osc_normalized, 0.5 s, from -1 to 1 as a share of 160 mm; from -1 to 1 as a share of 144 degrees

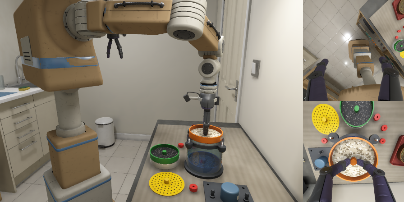R 345 -499 173, 0 1 -100, 82 57 1, 12, tips 0 -15 146, 0 14 146. L 327 117 444, 0 0 -100, 0 -100 0, 126, tips 0 75 146, 0 -74 147. Base. Camera -247 -875 467, 63 73 -25, 76 -65 -2

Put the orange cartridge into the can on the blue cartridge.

[-0.004, 0.005, -0.355, 0.000, 0.000, 0.000, 1.00, 0.000, 0.000, 0.000, 0.000, 0.000, 0.000, 0.000, 0.000, 0.000, 0.000, 0.000, 0.000, -1.00, 0.000, 0.000, 0.000, 0.000, 0.000, 0.000, 0.000, 0.000, 0.000]
